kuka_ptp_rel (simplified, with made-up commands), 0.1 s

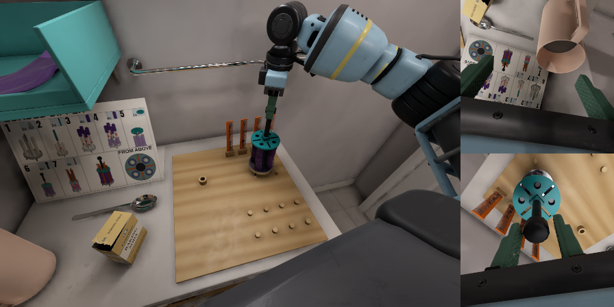R joints 117 47 -79 85 92 -104 -13, 551 -310 277, 0 0 -100, -79 62 0, 42. L joints 87 73 -21 137 -84 113 -123, 355 348 361, 43 1 -90, 0 100 1, 110. Torso joints 445. Base. Camera 167 -30 560, 65 -26 -71, -37 -93 0

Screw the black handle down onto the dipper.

R: PTP_REL {A1 -0.50, A2 -0.02, A3 0.71, A4 -0.06, A5 -0.25, A6 -0.20, A7 -11.96}
